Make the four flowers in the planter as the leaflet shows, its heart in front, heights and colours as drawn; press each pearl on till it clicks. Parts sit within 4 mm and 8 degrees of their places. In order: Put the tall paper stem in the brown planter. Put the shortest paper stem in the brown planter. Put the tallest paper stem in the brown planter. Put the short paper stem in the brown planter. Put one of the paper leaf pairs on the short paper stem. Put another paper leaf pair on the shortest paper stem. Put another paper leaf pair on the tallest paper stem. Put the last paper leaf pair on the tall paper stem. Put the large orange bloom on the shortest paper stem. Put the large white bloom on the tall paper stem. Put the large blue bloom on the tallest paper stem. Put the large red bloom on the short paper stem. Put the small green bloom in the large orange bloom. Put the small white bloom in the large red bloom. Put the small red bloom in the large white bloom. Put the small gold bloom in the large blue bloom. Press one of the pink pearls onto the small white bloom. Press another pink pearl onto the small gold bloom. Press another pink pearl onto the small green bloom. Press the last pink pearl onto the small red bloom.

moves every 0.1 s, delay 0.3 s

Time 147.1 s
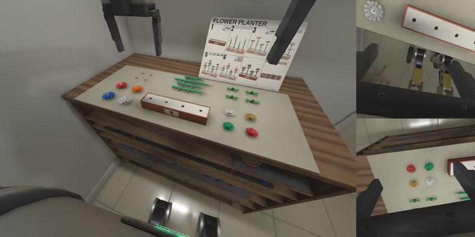C547 R543517291500600500404500526110e596476243 L468531346500600500596500474110e411488303

hold
R500498500 L500498500
R500492500e500492500 L500492500e500492500
R500484500e500483500 L500484500e500483500
R500478500e500478500 L500478500e500478500
R500474500e499478500 L500474500e501477500
R500475500e499478500 L500475500e501478500
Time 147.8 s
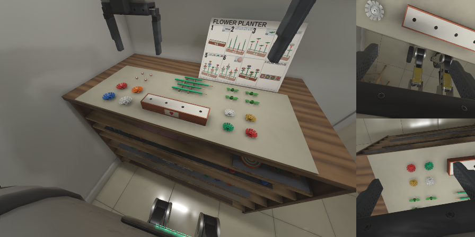C547 R543516291500600500404500526110e595475243 L468530346500600500596500474110e411488303

R500478500e500479500 L500477500e501479500
R500480500e500480500 L500480500e500480500
R500480500e500480500 L500481500e500480500
R500480500e500480500 L500480500e500480500
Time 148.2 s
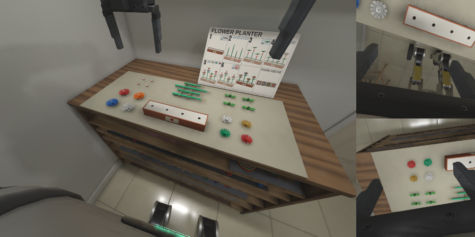C547 R543515291500600500404500526110e595476243 L468529346500600500596500474110e411489303

R500481500e500480500 L500481500e500480500
R500483500e501481500 L500483500e499481500
R500488500e502482500 L500488500e498483501
R500495500 L500495500
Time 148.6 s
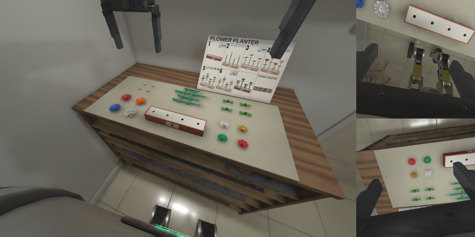C547 R543515291500600500404500526110e595476243 L468529346500600500597500474110e411489303

R500499500
hold
hold
hold
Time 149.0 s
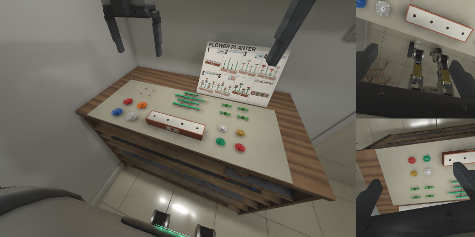C547 R543517291500600500404500526110e596476243 L468531346500600500596500474110e411488303

B500500499
B502500492
B506500478
B510500462
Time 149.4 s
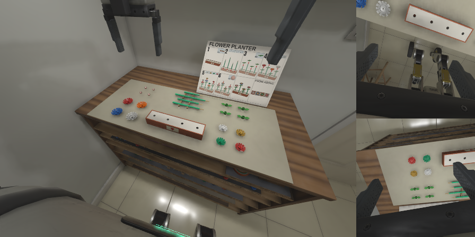C547 R543517291500600500404500526110e596476243 L468531346500600500596500474110e411488303

L502500501 B514499448
R502500500 B516499438
L502500500 B518499432
B518499430
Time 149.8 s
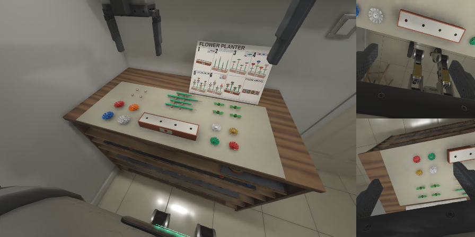C547 R543517291500600500404500526110e595476244 L468531346500600500596500474110e409488301

B518499432
B516499438
B514499447
B510499459
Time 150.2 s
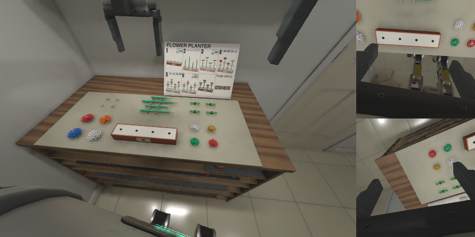C547 R543517290500600500404500526110e595476245 L468531346500600500596500474110e409488300

R499500500 B507500474
L498499499 B503500489
R498500500
hold
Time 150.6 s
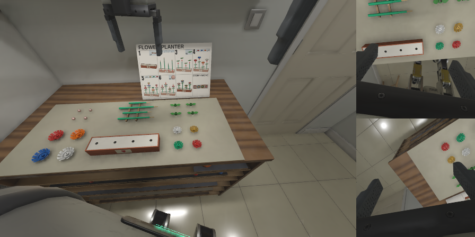C547 R543517290500600500404500526110e595476243 L468531346500600500597500474110e410488302

hold
hold
hold
hold
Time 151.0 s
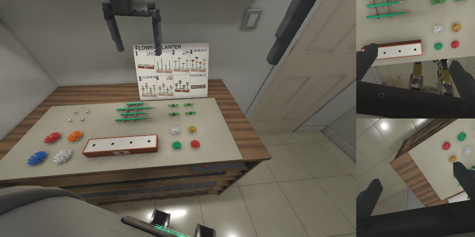C547 R543517291500600500404500526110e596476243 L468531346500600500596500474110e411488303

L497505501501496501497
L495512502502491501491
L492518502502487502500
L489523503503483503493
L488525503503482503500
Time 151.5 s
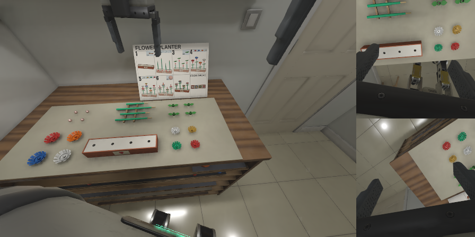C547 R543517291500600500404500526110e596476243 L467532346499600501598501478101e411488303

L488525503503481502494
L488525503504481502500e494503498
L488525502504482503494e495503499
L488524502503482503500e494511503
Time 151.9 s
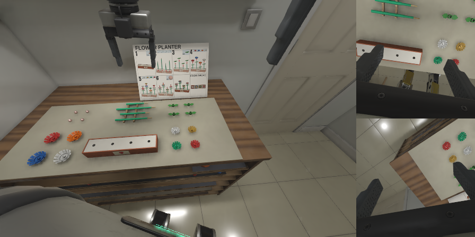C547 R543517291500600500404500526110e596476243 L463541347495600504600505499094e407491303

L488525503503481503494e494514505
L488525503503481503500e495513504
L488525502503482503494e494515505
L488525502504482503500e496514505
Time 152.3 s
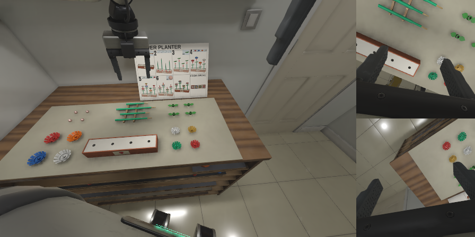C547 R543517291500600500404500526110e596476243 L458552349490599507596508528082e405494303

L488525503504481503493e497510503
L488525502504481503500e497514504
L488524502503481503494e497516505
L488524502503482503500e499512505
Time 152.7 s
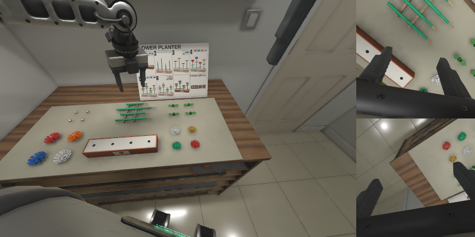C547 R543517291500600500404500526110e596476243 L452564350482598509581510557063e403500305

L488525503504482503494
L488525502504481503500e498515504
L488525502503481502494e498516504
L488524502503482502500e500513504
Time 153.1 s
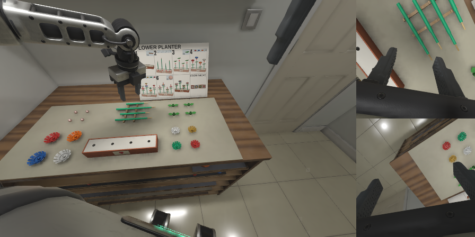C547 R543517291500600500404500526110e596476243 L447575351475597508562510578051e402505307

L488524502504482503494
L488525502504481503500
L489525501503481503493e501518505
L488525501503482503500e500518504
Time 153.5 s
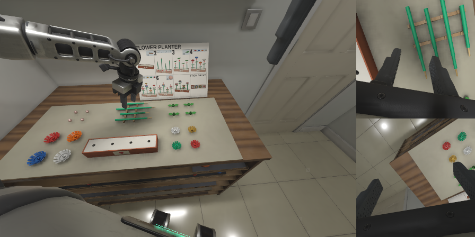C547 R543517291500600500404500526110e596476243 L441586352470595505537507593039e402511309

L488525501504482503496e502514504
L490524502504484503500
L492524501502487502500
L495520501501493501500
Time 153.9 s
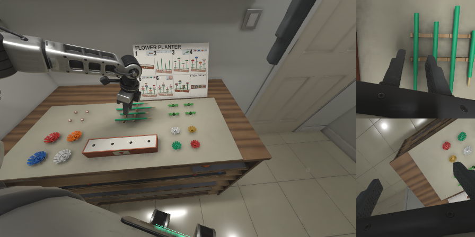C547 R543517291500600500404500526110e596476243 L437596352465594500512504599032e402518311

L499514500
L500507500
hold
L500500500
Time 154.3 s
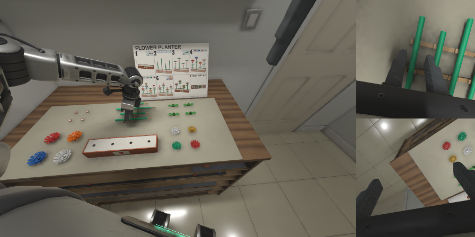C547 R543517291500600500404500526110e596476243 L433607353462593497492500600028e404523313

hold
L500501500
L500506499500499500500
L501510499
L501510500
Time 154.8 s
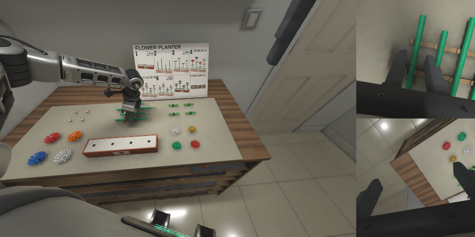C547 R543517291500600500404500526110e596476243 L433608353462593497493500600028e405524313

L500507500
hold
L500501500
L500500500500500500472
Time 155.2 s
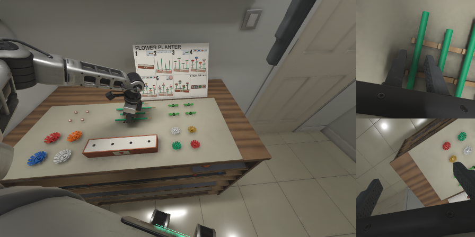C547 R543517291500600500404500526110e596476243 L433611353462593497492500600028e406525314

hold
hold
hold
L500499500500500499500
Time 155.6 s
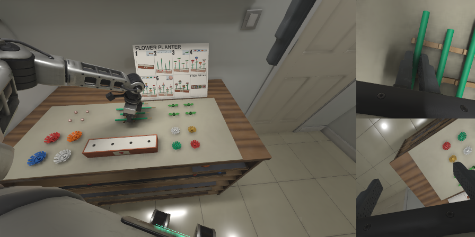C547 R543517291500600500404500526110e596476243 L433612353462593497492500600008e406526314

L500492500500500497500
L501484500500501495500
L503478500499502490500
L505477499498503484500
L506478498498504481500
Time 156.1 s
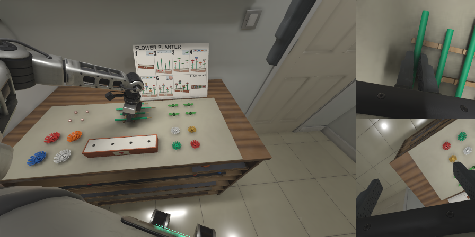C547 R543517291500600500404500526110e596476243 L433611353464593497492500600009e404525313

L508479496497504481500
L513482493497504481500
L516485491498504482500
L519487488498504482500
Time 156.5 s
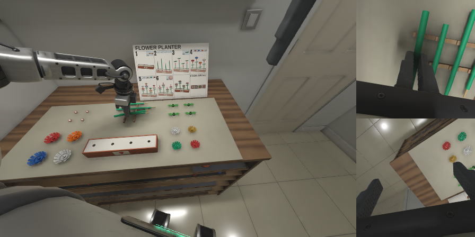C547 R543517291500600500404500526110e596476243 L435601352484599496497503600009e395523306

L521489485497504481500
L522491484497504481500
L523491484498504481500
L523490484498504481500
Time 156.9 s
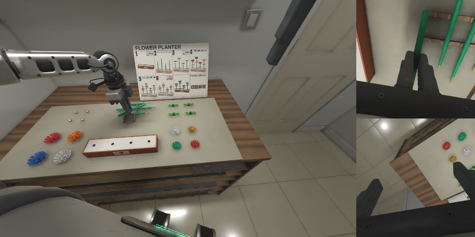C547 R543517291500600500404500526110e596476243 L442594348512599493505507600009e388524300

L522489484497504481500
L522489484497504481500
L522490483498504481500
L520490482498504481500
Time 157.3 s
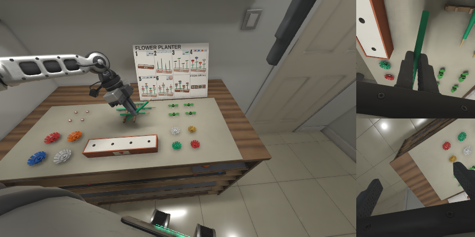C547 R543517291500600500404500526110e596476243 L452590341539591487513508599009e383526295

L517491481497504481500
L514493479497504481500
L511495477498504481500
L508496476498504481500
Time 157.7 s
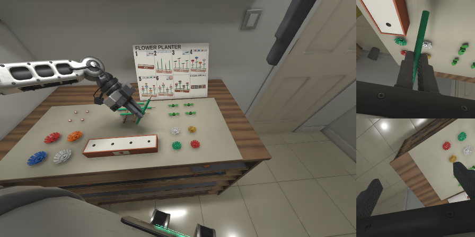C547 R543517291500600500404500526110e596476243 L461585334562576481521507597009e380529291

L506498475497504482500
L504501477498503484500
L502504481498503486500
L501508489499502492500
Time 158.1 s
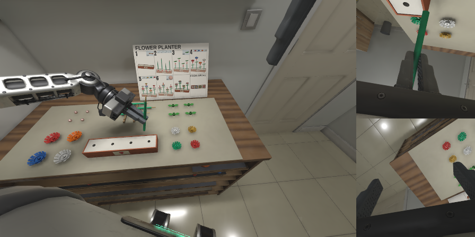C547 R543517291500600500404500526110e596476243 L466583324579555474529503596009e377532286

L501511496500501497500
L501507499
hold
hold
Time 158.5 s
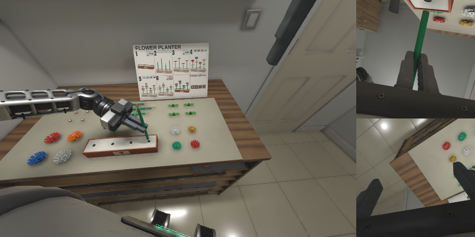C547 R543517291500600500404500526110e596476243 L467584316587538470533500594009e376534283

L499501500
L499503500
L500504500
L500505500
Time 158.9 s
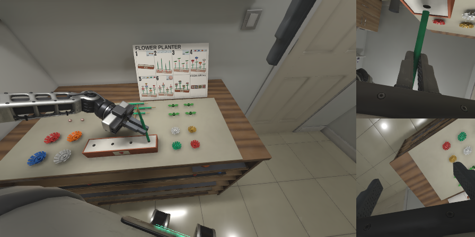C547 R543517291500600500404500526110e596476243 L467586316588537469533499594009e376534283

L500505500
L500505500e502498505
L500506500
L500505501
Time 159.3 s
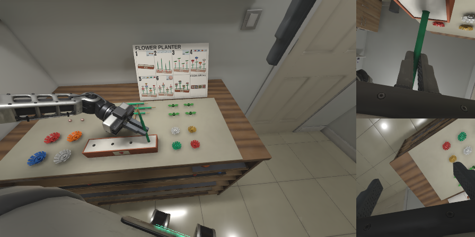C547 R543517291500600500404500526110e596476243 L467588316588537469533500594009e377535284

L500506500
L500506500
L500506500
L500506500
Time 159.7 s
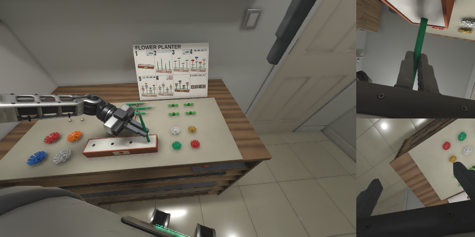C547 R543517291500600500404500526110e596476243 L467590316588537469533500594009e377534285

L500505500
L500505500
L500506500
L500506500
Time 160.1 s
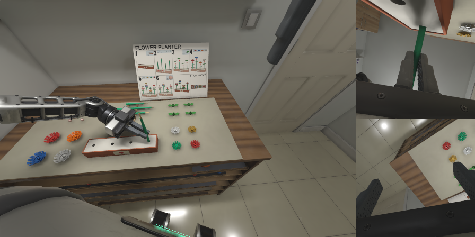C547 R543517291500600500404500526110e596476243 L467593316587538469533500594009e378535286

L500504500
hold
hold
hold
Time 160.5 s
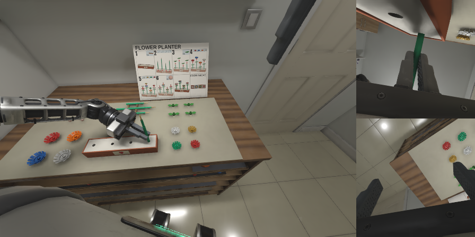C547 R543517291500600500404500526110e596476243 L467595316588537469533500594009e378535287

L500500500500500500512
hold
hold
hold
L496498502
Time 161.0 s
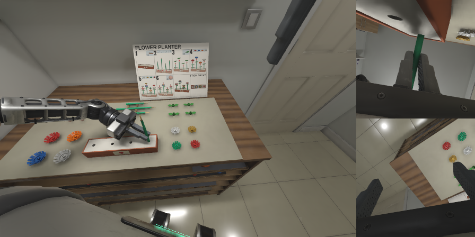C547 R543517291500600500404500526110e596476243 L467595316588538469533500594021e378536287

L488495505
L482494510500499504500
L482495516501498509500
L484497521502497514503
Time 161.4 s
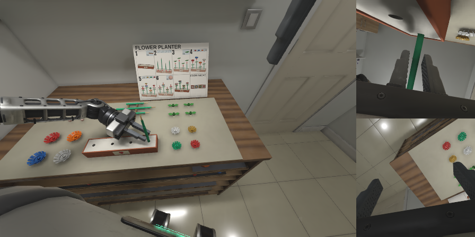C547 R543517291500600500404500526110e596476243 L466595316587538469533500594021e378535287

L486498524502497516500
L486499525502497517504
L487500525502496518500
L488501525502496518500
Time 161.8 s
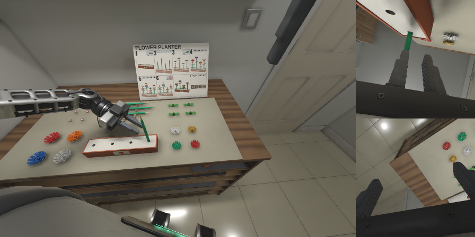C547 R543517291500600500404500526110e596476243 L458593324582551473530503595024e377533285

L489502525502496518500
L490504526502496518500
L492505526502496518500
L493506526502497518503e516490520
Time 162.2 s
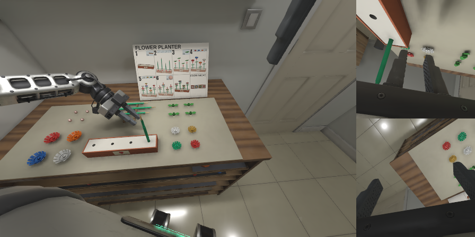C547 R543517291500600500404500526110e596476243 L453593334569569478524506597026e379531288

L493507526503497518500
L494507527503496518500
L495507527502496518500
L495507527502496518500
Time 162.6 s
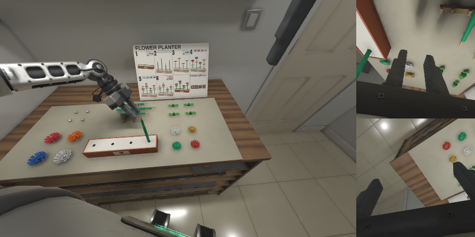C547 R543517291500600500404500526110e596476243 L449596346546588485516509598029e384529296

L495508527503496518500
L495507526503497518500
L494507526502497518500
L494506527502496518500
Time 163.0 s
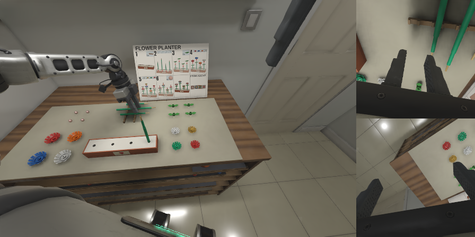C547 R543517291500600500404500526110e596476243 L447599358521597490507509599029e394526306

L494506527503496518500
L495506526503497518500
L495506526503497519500
L495507525502497517500
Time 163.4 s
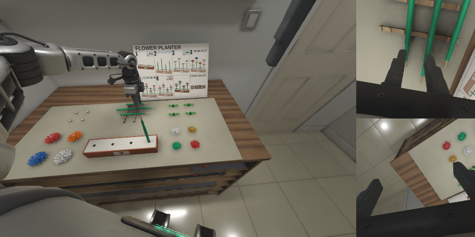C547 R543517291500600500404500526110e596476243 L444602370495600494500506600029e408525315

L496508522502497515500
L497510515502498511500
L499511506
L499509501
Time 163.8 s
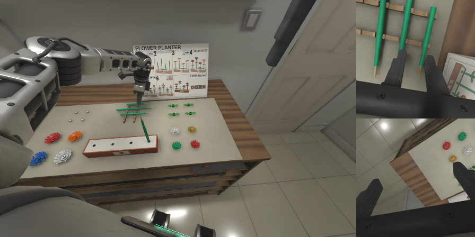C547 R543517291500600500404500526110e596476243 L442605381469595496494502600029e426528322

hold
L500501500500500500500
hold
hold
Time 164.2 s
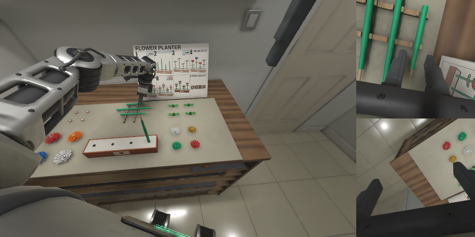C547 R543517291500600500404500526110e596476243 L442608384463593497492500600029e435533323

L500506499
L500512499
L501511500
L501507500
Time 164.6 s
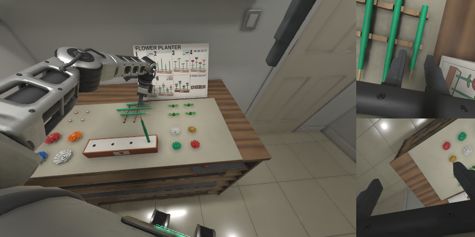C547 R543517291500600500404500526110e596476243 L442609384463593497492500600029e435533323

hold
hold
hold
L500500501500500500471
